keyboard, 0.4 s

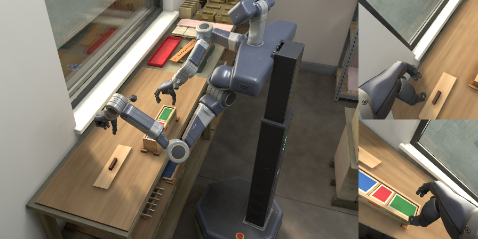R -85 1150 1511, -2 100 -1, -95 -1 32, 63, tips 15 8 124, 23 86 126, 6 86 125, -10 41 64, -21 39 58. L -324 1087 1233, 1 100 0, 70 0 -71, 40, tips 15 -18 124, 24 -74 126, 7 -74 125, -10 -40 66, -22 -39 59. Base. Camera 2117, -1 64 77, 100 2 0

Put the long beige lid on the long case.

R> d31 r54 w62 q11 ring 0 0 1 little 0 0 1 L> a5 f8 s15 q16 x13 thumb 0 -5 0 index -1 2 -1 middle 0 2 -1
